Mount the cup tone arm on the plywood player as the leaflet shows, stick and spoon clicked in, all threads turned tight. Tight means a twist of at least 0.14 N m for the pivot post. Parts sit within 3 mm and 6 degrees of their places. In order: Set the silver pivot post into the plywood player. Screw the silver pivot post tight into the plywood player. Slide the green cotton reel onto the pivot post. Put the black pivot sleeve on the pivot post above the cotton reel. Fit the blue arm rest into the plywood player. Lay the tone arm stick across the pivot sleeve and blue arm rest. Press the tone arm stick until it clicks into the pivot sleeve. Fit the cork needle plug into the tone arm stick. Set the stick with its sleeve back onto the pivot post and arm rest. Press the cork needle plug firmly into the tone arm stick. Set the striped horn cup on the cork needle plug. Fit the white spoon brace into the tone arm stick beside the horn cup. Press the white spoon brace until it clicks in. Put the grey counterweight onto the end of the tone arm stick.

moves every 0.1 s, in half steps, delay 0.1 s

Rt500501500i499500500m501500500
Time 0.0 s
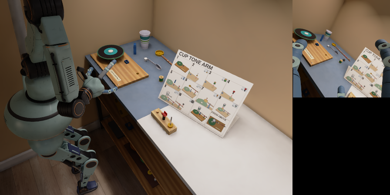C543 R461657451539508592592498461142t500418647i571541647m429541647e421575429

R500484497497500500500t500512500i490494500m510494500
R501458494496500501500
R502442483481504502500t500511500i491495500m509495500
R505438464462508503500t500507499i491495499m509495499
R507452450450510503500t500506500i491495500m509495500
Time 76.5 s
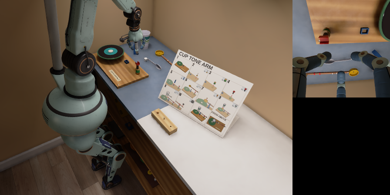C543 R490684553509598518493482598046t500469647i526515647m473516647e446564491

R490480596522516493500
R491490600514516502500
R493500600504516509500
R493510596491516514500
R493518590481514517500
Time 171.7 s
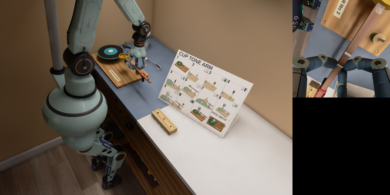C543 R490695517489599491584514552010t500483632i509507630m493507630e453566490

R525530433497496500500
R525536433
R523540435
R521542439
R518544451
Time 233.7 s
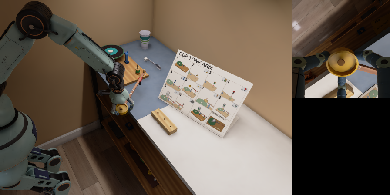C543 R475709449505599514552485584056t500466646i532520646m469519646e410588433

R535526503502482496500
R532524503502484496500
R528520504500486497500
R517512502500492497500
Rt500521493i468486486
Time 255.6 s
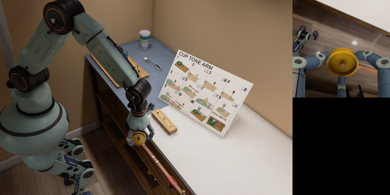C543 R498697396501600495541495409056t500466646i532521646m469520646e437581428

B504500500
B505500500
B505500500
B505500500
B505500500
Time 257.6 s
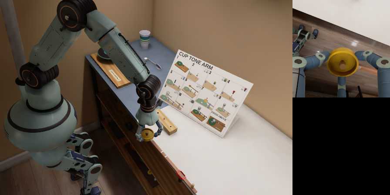C543 R507697401501600495541495409056t500466646i532521646m469520646e446581434

B504500500
B504500500
B504500500
B504500500
B503500500
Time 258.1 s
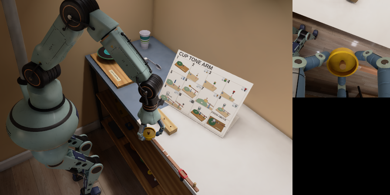C543 R509697403501600495541495409056t500466646i532521646m469520646e448581435

B503500500
B503500500
hold
B502500500
hold
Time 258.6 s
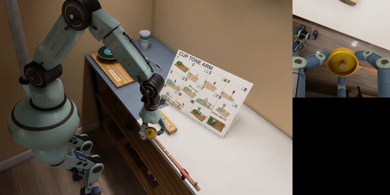C543 R511697404501600495541495409056t500466646i532521646m469520646e449581436

B501500500
hold
B501500500
hold
B503500500
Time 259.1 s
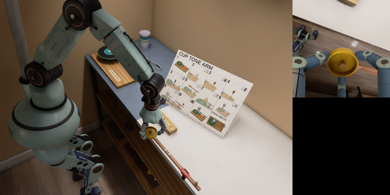C543 R511697404501600495541495409056t500466646i532521646m469520646e450581436

B505500500
B504500500
hold
hold
B501500500
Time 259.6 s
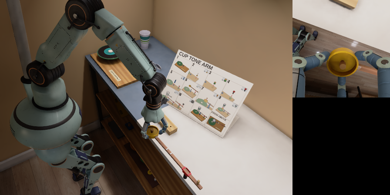C543 R513697405501600495541495409056t500466646i532521646m469520646e451581437

hold
B502500500
hold
B502499500
B502499500
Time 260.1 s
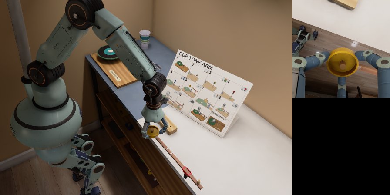C543 R513697405501600495541495409056t500466646i532521646m469520646e451581438

B503500500
B503501500
B503500500
B504500500
Rt500515496m533488486 B504500500
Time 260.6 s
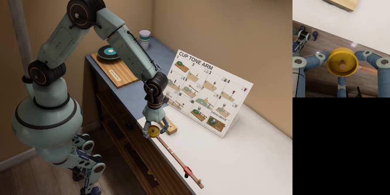C543 R514697406501600495541495409056t500466646i532521646m469520646e453581438

B504500500
B504500500
B505500500
B505500500
B505500500
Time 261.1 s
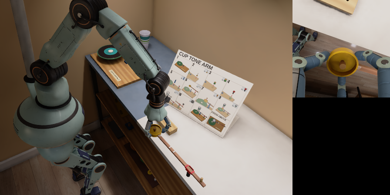C543 R516697407501600495541495409057t500466646i532521646m469520646e455581440

B505500500
B505500500
B505500500
B506500500
B506500500
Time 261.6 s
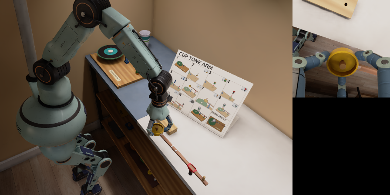C543 R518697409501600495541495409057t500466646i532521646m469520646e457581441

B505500500
B505500500
B505500500
B505500500
B505500500
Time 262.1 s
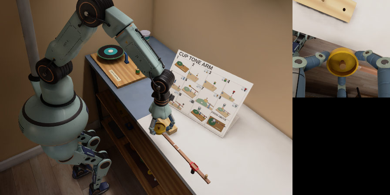C543 R521697410501600495541495409057t500466646i532521646m469520646e459581443

B505500500
B505500500
B505500500
B505500500
B505500500
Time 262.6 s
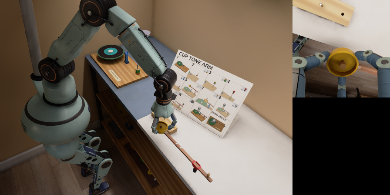C543 R523697412501600495541495409057t500466646i532521646m469520646e462581444

B504500500
B504500500
B504500500
B504500500
B503500500
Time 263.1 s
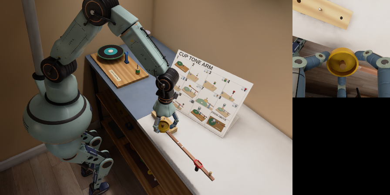C543 R525697413501600495541495409057t500466646i532521646m469520646e464581446

B503500500
B503500500
hold
B502500500
hold
